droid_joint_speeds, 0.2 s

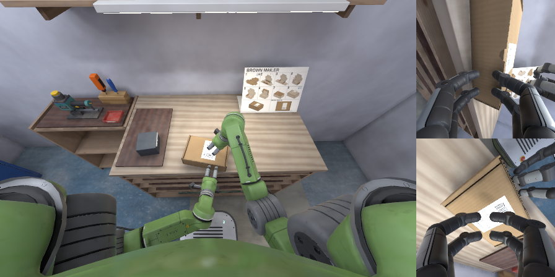R joints -17 -28 71 72 54 -129 -68, 457 -45 128, 17 18 -97, -70 71 1, 13, tips 18 -14 131, 18 14 131, -18 14 131, -18 -14 130. L joints -70 -48 40 93 -41 -71 -80, 357 -22 50, 87 -17 -47, 46 -9 88, 22, tips 19 19 147, 18 -19 147, -18 -19 146, -18 19 147. Torso joints 726. Base. Head 0 57. Camera 95 1 765, 55 0 -84, 0 -100 0

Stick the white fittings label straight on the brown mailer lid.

[0.52, -0.02, 0.40, -0.17, 0.45, -0.51, -0.06, 0.90, 0.000, 0.000, 0.000, 0.000, 0.000, 0.000, 0.000, 0.000, 0.000, 0.000, 0.000, 0.000, 0.23, 0.14, 0.02, -0.10, 0.01, 0.12, -0.17, 0.83, 0.000, 0.000, 0.000, 0.000, 0.000, 0.000, 0.000, 0.000, 0.000, 0.000, 0.000, 0.000, 0.000, 0.000, 0.000, 0.00, 0.00, 0.00]
